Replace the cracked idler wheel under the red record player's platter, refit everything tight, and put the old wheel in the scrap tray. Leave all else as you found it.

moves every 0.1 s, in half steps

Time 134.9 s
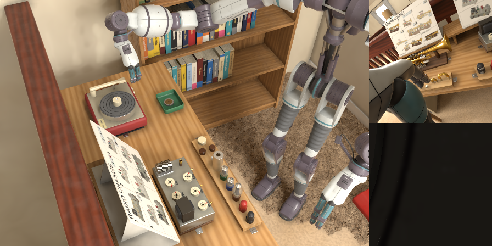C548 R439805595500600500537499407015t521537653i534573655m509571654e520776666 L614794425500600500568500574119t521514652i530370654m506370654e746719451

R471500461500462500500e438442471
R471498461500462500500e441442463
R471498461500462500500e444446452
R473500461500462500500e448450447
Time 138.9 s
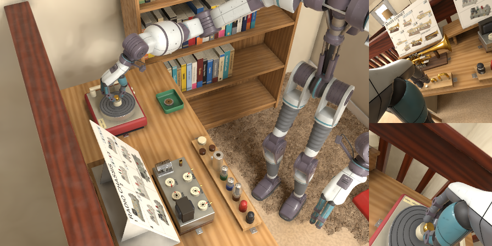C548 R422812572501600499403501475014t520538653i534573654m509572655e523783661 L614793425500600500568500574119t521514652i530370654m506370654e746719451

R501504496502614501500
R501504496502614501500
R501504496504614501500
R501504496504612501500
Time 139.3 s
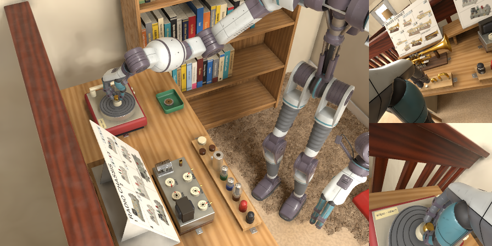C548 R422812572501600498410502544014t521538653i534573654m509572655e524792635 L614794425500600500568500574119t521514652i530370654m506370654e746719451

R501504496504590499500
R499502496504562499500
R497502497504548501500e508500401
R499502497502544501500e532510367
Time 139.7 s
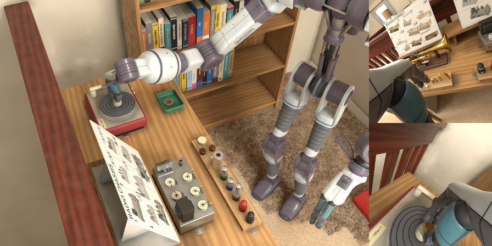C548 R422812572500600499453501588014t520538653i534573654m509571655e523791613 L614794425500600500568500574119t521514652i530370654m506370654e746719451

R499502497503544499500e536502356
R499504496503532499500e521494399
hold
hold
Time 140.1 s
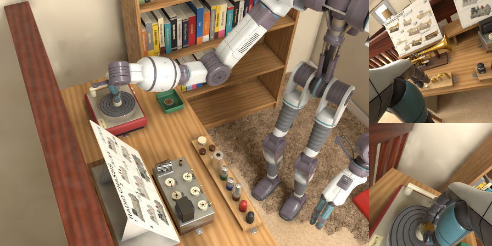C548 R423812572501600499473502596014t521539653i534574655m509572655e528791593 L614794424500600500568500574119t521514652i530370654m506370654e746719451

R500502500502498501500t503512497m499493497e507500492
R499504497502496501500t501506499i500497499m500497499e511502487
R499504497502494501500t499500500i500501500m500501500
R501504498500488500500
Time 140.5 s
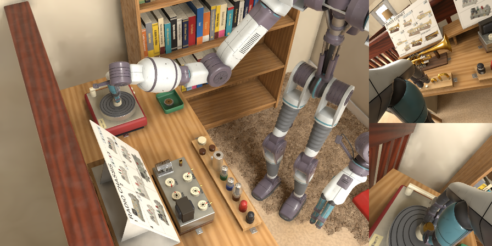C548 R422812572500600500471500596015t521538653i534574655m509572655e529792592 L614793425500600500568500574119t521514652i530370654m506370654e746719451

R498502499500472500500t500499500m500501500
R498502499500452500500i499500500m500501500
R500502500500424500500t500498500i500501500m500502500
R500502500500400500500t500494500i500507500m500506500
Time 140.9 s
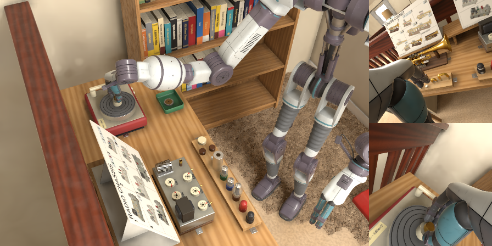C548 R422813572501600500440500580019t521537653i534576655m509575655e533797601 L614794424500600500568500574119t521514652i530370654m506370654e746719451

R500502500498390499500t500491500i500511499m500513499e526536625
R500500500498388499500t501494500i500508500m500511499
R499500502498388499500t501499500i500503500m500505499
R499498502496388499500m500499500
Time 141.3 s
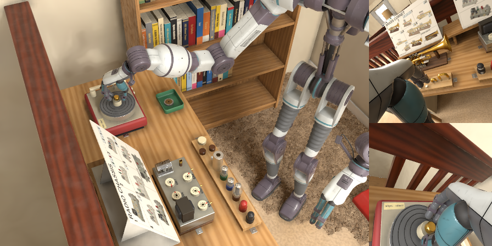C548 R423813572501600502401501513037t521529653i534586655m509587654e536802626 L614793425500600500568500574119t521514652i530370654m506370654e746719451

R499498502494388498500t500502500
R499498502494390498500
R497500501494392498500
R497500501494392498500
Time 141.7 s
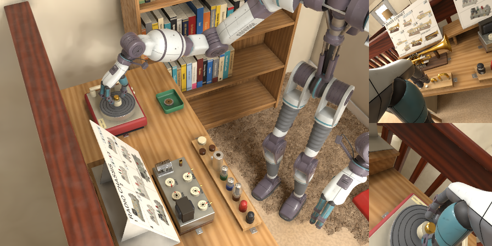C548 R423813571500600502422501438034t521531653i534585655m509585654e530794647 L614793425500600500568500574119t521514652i530370654m506370654e746719451

R497498501497394497500e441438533
R497498503497394497500
R497498501497392495500
R497498501497390495500e421428452
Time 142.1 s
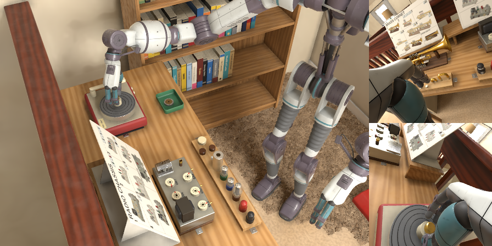C548 R423813571499600501488501401034t521531653i534585655m509585654e516780650 L614794425500600500568500574119t521514652i530370654m506370654e746719451

R497496501499390496500
R498496499499392496500
R497494501501394496500
R499494502501394496500
